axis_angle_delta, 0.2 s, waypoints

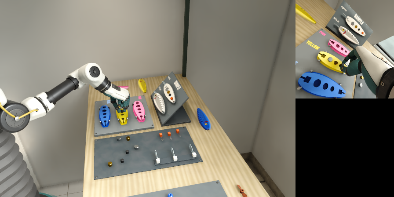R 489 -377 48, 0 0 -100, 69 -72 0, 1, tips 15 36 124, 16 58 125, 6 44 65, -10 42 58, -22 42 52. Base. Camera -148 -978 646, 69 49 -53, 56 -83 -4

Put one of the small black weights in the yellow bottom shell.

position: -0.1 -0.1 -1.2; gripper: 0.0; thumb: 0.1 0.6 -0.2; index: 0.1 -0.6 -0.2; middle: 0.0 0.0 0.0; ring: 0.0 0.0 0.0; little: 0.0 0.0 0.0
base: 0.0 0.0 0.0
